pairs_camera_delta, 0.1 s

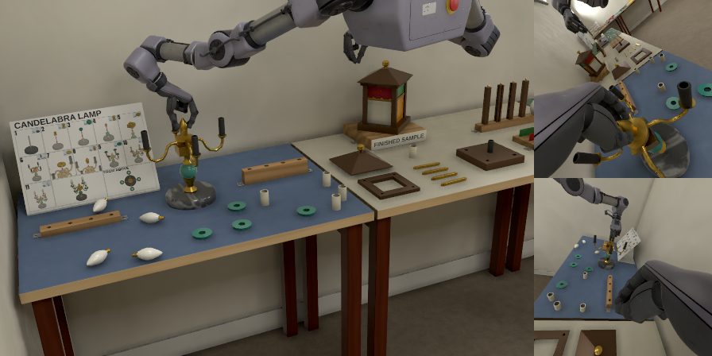R 291 -388 1995, 0 100 8, -100 -1 1, 0, tips 15 41 124, 21 51 125, 5 49 125, -12 41 60, -27 39 55. L -256 -163 1858, 4 91 40, -92 19 -34, 20, tips 15 -30 124, 22 -65 125, 5 -66 125, -12 -42 56, -28 -40 51. Base. Camera 831, -5 -92 -40

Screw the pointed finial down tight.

R: position x=+0 y=-1 z=+0 thumb thumb_x=+0 thumb_y=+3 thumb_z=-1 index index_x=+0 index_y=-2 index_z=-1 middle middle_x=+0 middle_y=+0 middle_z=-1 ring ring_x=+0 ring_y=+0 ring_z=+0 little little_x=+0 little_y=+0 little_z=+0 | L: position x=+1 y=-1 z=+2 rotation rx=-0.2 ry=-0.4 rz=-0.5 grip=-15 thumb thumb_x=+0 thumb_y=-9 thumb_z=-2 index index_x=+0 index_y=+4 index_z=-1 middle middle_x=+0 middle_y=+4 middle_z=-2 ring ring_x=+0 ring_y=+0 ring_z=+0 little little_x=+0 little_y=+0 little_z=+0 | base forward=+0 left=+0 turn_left=+0.0
